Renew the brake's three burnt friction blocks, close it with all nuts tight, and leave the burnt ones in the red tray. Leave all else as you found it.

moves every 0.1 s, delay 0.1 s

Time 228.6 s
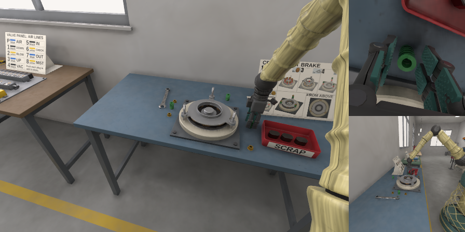C539 R596642418500600500472500404040e582492342

hold
hold
hold
hold
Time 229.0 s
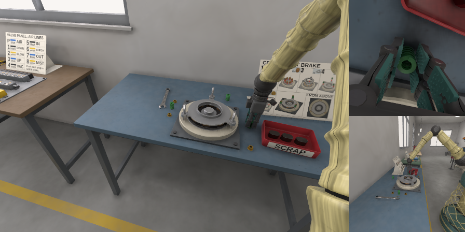C539 R596643418500600500472500404021e582492342

hold
R500492500
R500482500
R499466500
R498454499
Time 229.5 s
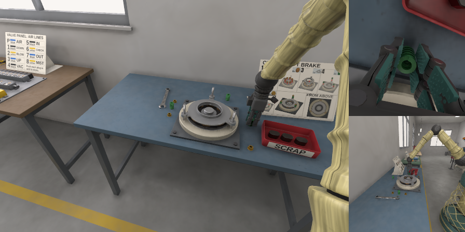C539 R596638418500600500472500404021e582491340

R495447498
R490448496e487473475
R481452493e481474475
R471458490
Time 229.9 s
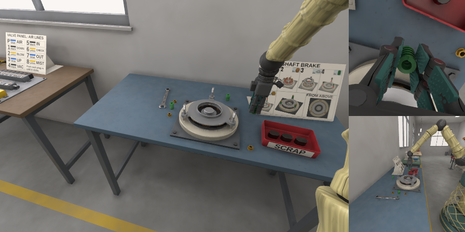C539 R593616417500600500472500404021e579480330

R461467487
R455476484
R453487483
R455494483
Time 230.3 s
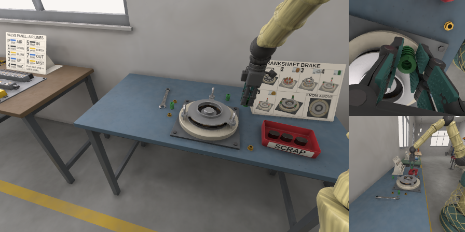C539 R576603411501600500472501404021e568470320

R466498487
R477499492
R489500496
hold
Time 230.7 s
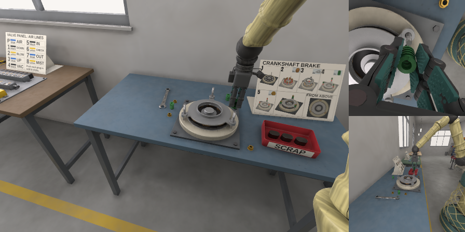C539 R563602406501600500472500404021e560466316

hold
hold
R503504499e499501503
R507509498e501503505
